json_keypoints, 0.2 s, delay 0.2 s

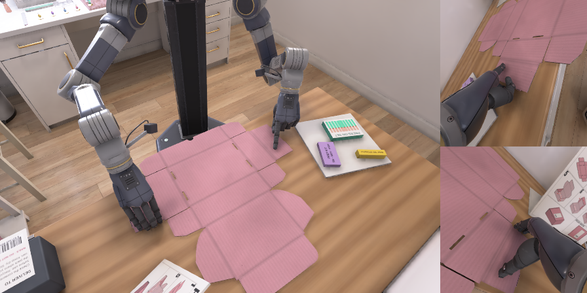R 641 -249 18, -6 -1 -100, 94 35 -6, 96, tips 15 -12 123, 21 106 124, 4 107 125, -13 107 122, -28 104 102. L 451 213 -7, -9 4 -99, -92 37 10, 0, tips 30 -83 87, 27 -147 93, 6 -40 64, -10 -38 58, -21 -38 55. Base. Camera 988 -156 639, -61 18 -77, 26 96 2
{"right": {"points": [647.8, -246.9, 137.7, 586.7, -268.9, 21.4, 695.1, -228.4, 14.5], "thumb": [15.0, -12.1, 123.0], "index": [21.1, 106.2, 124.0], "middle": [3.9, 106.7, 125.3], "ring": [-12.5, 106.7, 121.6], "little": [-28.1, 104.4, 102.2]}, "left": {"points": [461.9, 208.4, 112.3, 441.6, 216.9, -6.0, 460.0, 209.5, -8.1], "thumb": [30.2, -83.3, 87.4], "index": [26.5, -147.0, 92.6], "middle": [5.6, -40.0, 64.3], "ring": [-9.6, -37.6, 58.3], "little": [-21.2, -37.9, 54.6]}, "base": [0.0, 0.0, 0.000]}

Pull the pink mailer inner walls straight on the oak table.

{"right": {"points": [645.4, -248.4, 135.9, 582.8, -270.6, 20.4, 691.2, -230.1, 12.0], "thumb": [14.9, -12.0, 123.1], "index": [21.1, 105.6, 124.3], "middle": [4.0, 102.7, 125.4], "ring": [-12.6, 106.7, 121.6]}, "left": {"points": [459.4, 207.3, 112.2, 438.6, 215.9, -6.1, 457.0, 208.5, -8.1], "thumb": [29.8, -83.2, 87.9], "index": [28.8, -148.9, 88.8], "middle": [5.7, -40.0, 64.2], "ring": [-9.7, -37.5, 58.3], "little": [-20.3, -37.7, 53.9]}, "base": [0.0, -0.3, 0.000]}
